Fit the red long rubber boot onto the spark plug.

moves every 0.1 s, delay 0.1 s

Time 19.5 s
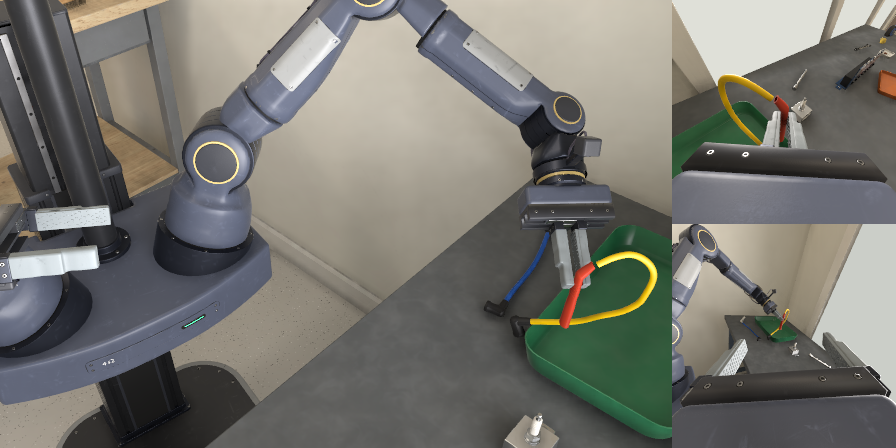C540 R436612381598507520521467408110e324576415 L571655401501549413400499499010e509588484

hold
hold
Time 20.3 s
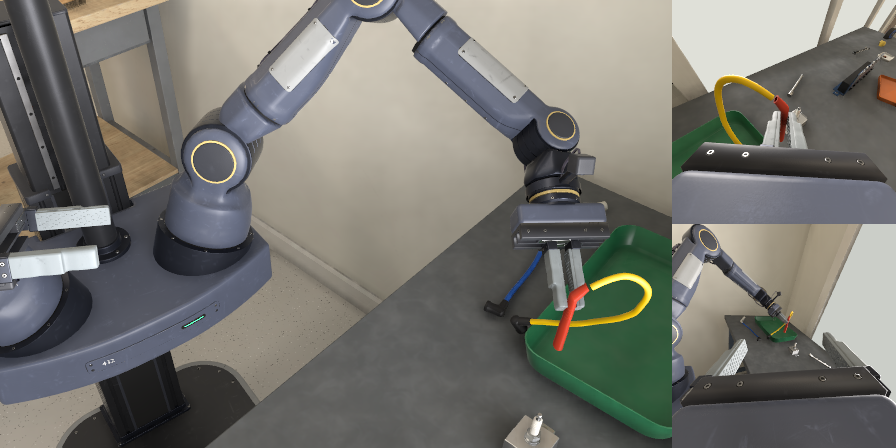C540 R436612381598507520521467408110e324576415 L564655389500549413400499499010e510588480

L482500466499500500500
R499499501 L484499470
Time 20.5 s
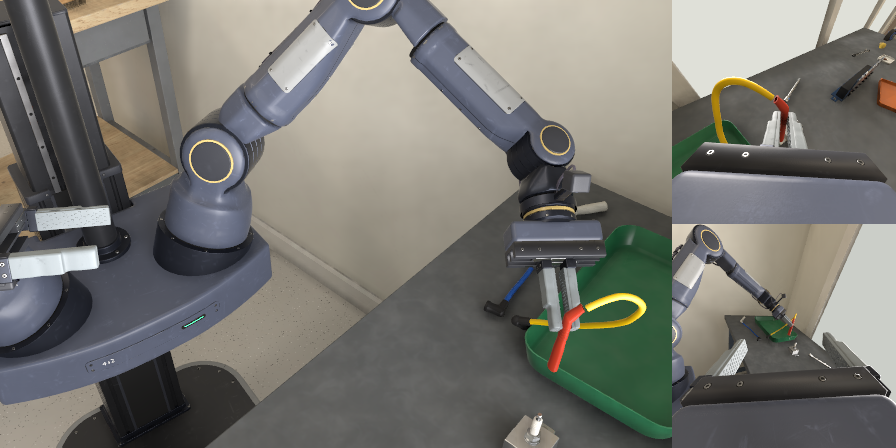C540 R436612381598507520521467408110e324576415 L561655381500549413400499499010e510588477

L487499476
L489500481
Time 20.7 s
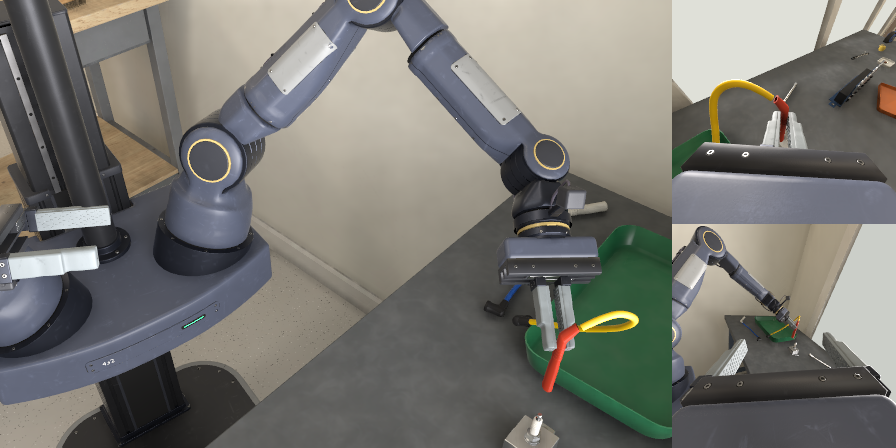C540 R436612381598507520521467408110e324576415 L558655375500548412400499499010e511588475

L493502488
L496504494
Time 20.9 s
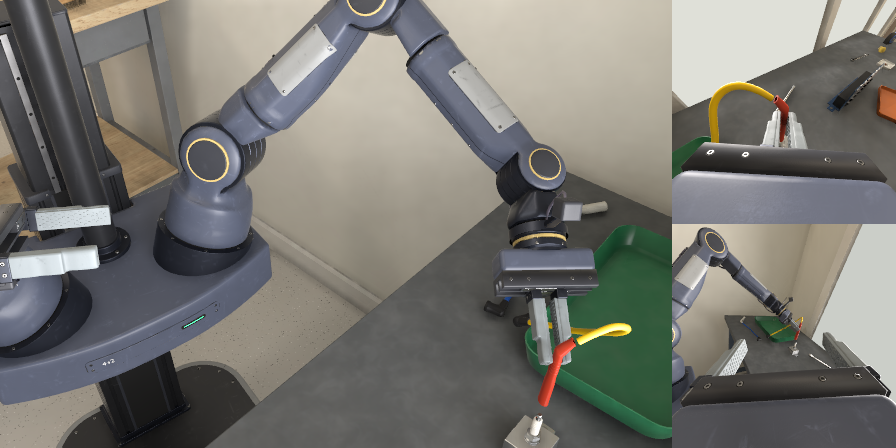C540 R436611381598507520521467408110e324576415 L556656371500548412400499499010e511589473

L498505498
L499504500
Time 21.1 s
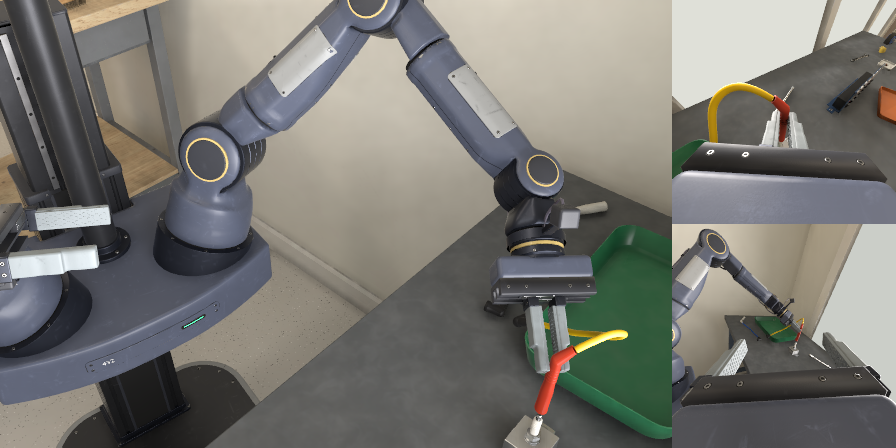C540 R436611381598507520521467408110e324576415 L555657370500548412400499499012e512589473

L499504501
L499505501
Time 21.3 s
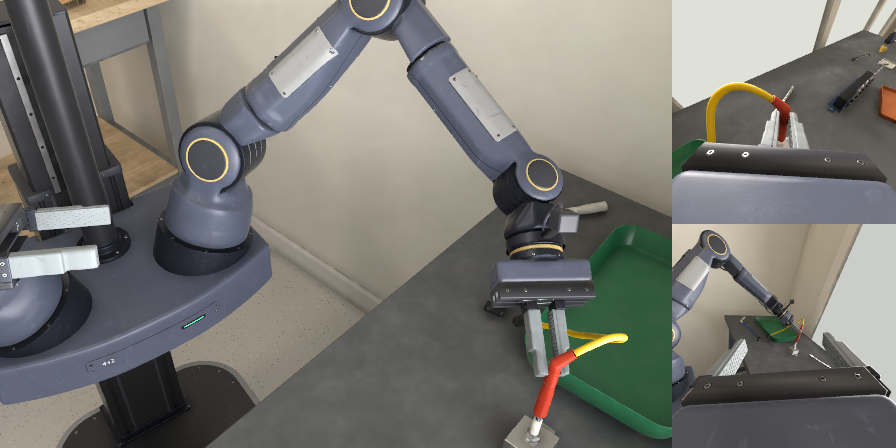C540 R436611381598507520521467408110e324576415 L555658370500548412400499499013e512590473

L499506501
L499505501
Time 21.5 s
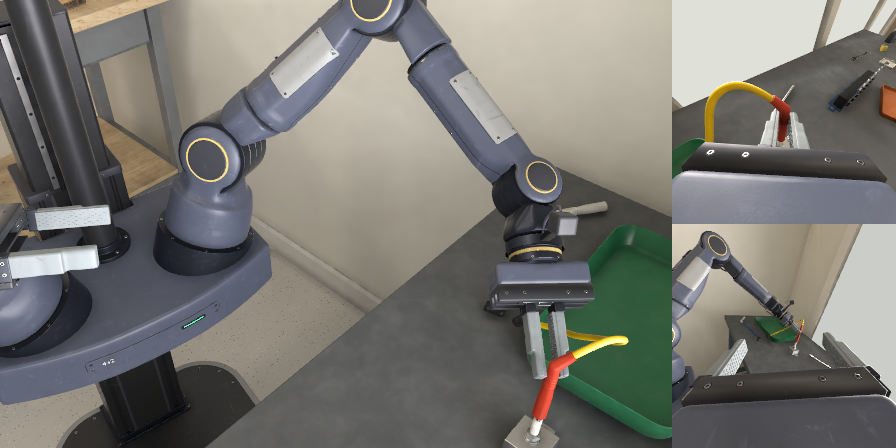C540 R436611381598507520521467408110e324576415 L555659370500548412400499499014e513590473

L499505501
L499504500
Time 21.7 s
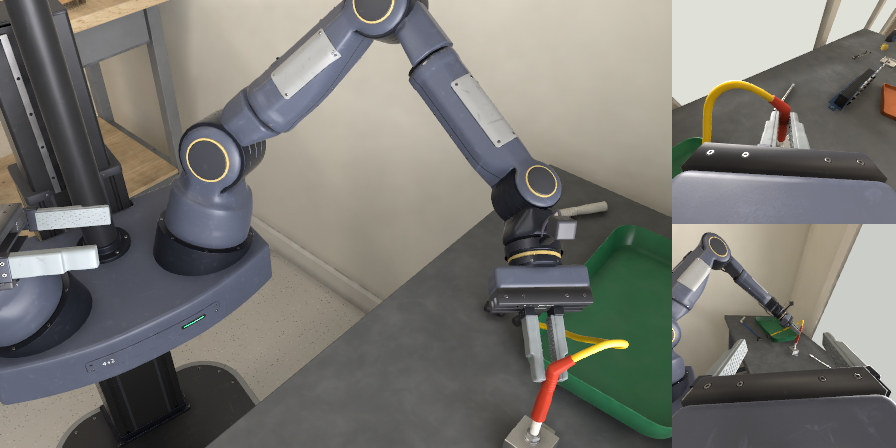C540 R436611381598507520521467408110e324576415 L555660370500548412400499499014e513591473

L499502500
hold
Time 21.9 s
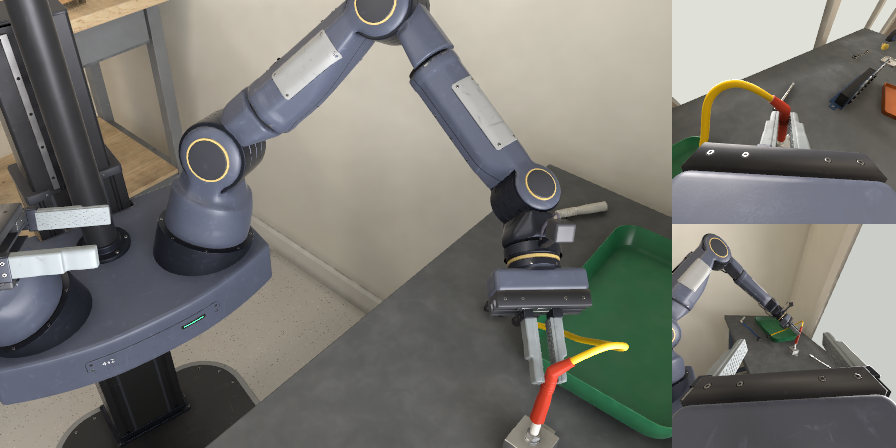C540 R436611381598507520521467408110e324576415 L555661370500548412400499499014e514591473

hold
hold
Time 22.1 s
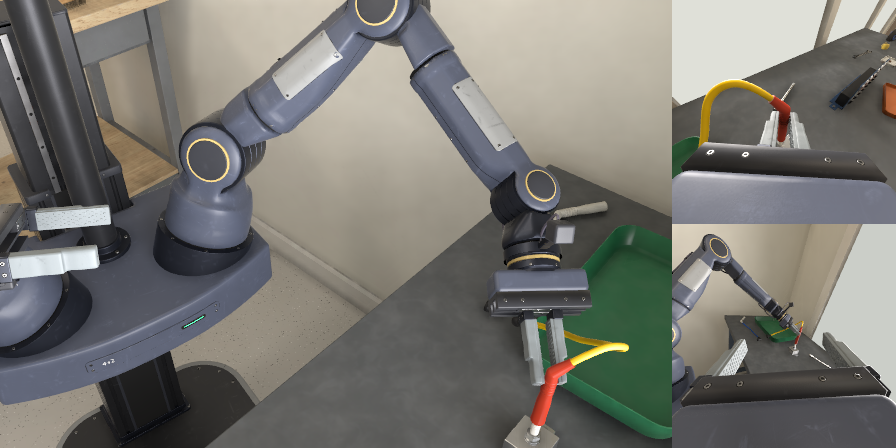C540 R436611381598507520521467408110e324576415 L555661370501548412400499499014e514591473

hold
L498500501
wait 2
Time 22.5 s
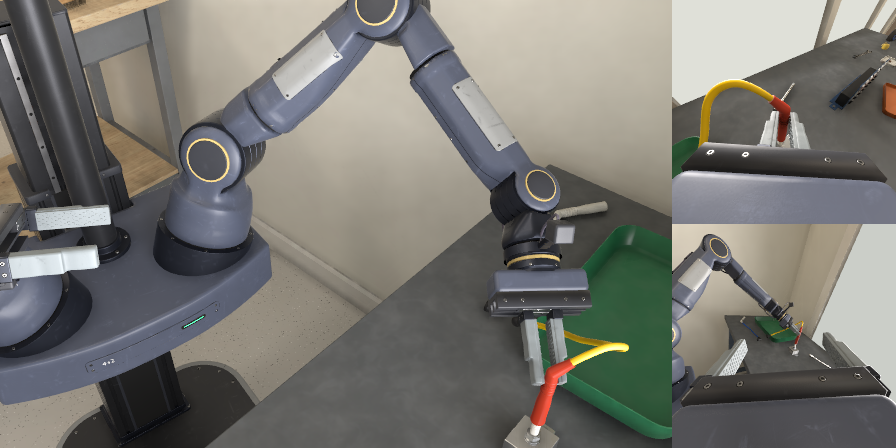C540 R436611381598507520521467408110e324576415 L555661370501547412400500499014e514591473

L499504501
L499509501
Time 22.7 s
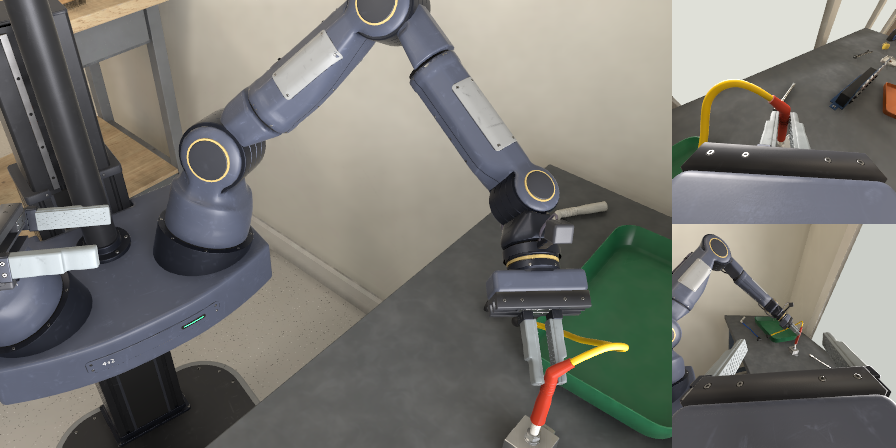C540 R436611381598507520521467408110e324576415 L555662370501547412400500499014e514592473

L499512501
L498512501
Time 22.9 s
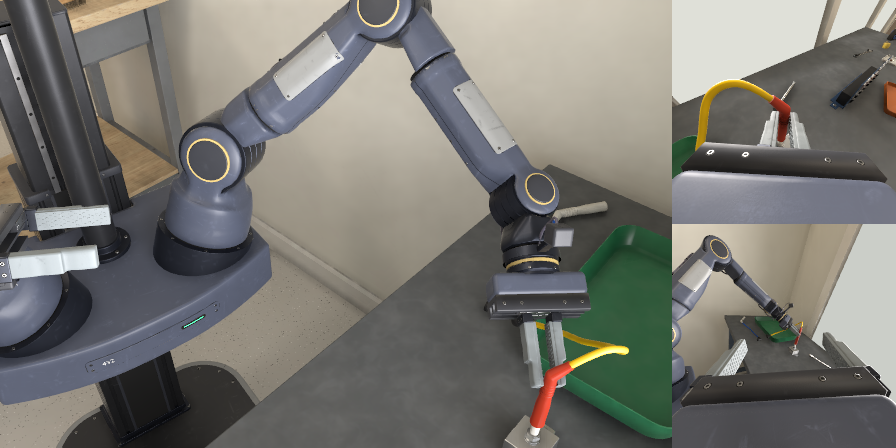C540 R436611381598507520521467408110e324576415 L555664370501547412400499499014e515593473

L498516501
L499516500
